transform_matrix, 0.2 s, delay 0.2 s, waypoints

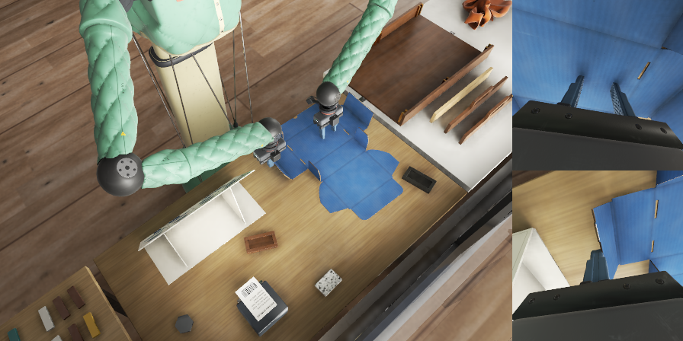R 535 -17 70, 0 1 -100, -2 100 1, 0. L 529 274 16, 14 0 -99, -2 100 0, 49. Base. Camera 1163 -440 1333, -43 25 -87, 57 82 -5
right matrix: -1.000 -0.018 0.000 0.535 -0.018 1.000 0.009 -0.017 0.000 0.009 -1.000 0.070; gripper: 0.000
left matrix: -0.990 -0.020 0.140 0.529 -0.019 1.000 0.005 0.274 -0.140 0.002 -0.990 0.016; gripper: 0.049
base: 0.000 0.000 0.000

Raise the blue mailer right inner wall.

right matrix: -1.000 -0.017 -0.003 0.534 -0.018 0.998 0.062 0.038 0.002 0.062 -0.998 0.063
left matrix: -0.990 -0.009 0.138 0.528 -0.010 1.000 -0.002 0.274 -0.138 -0.003 -0.990 0.011; gripper: 0.050
base: 0.000 0.000 -0.001
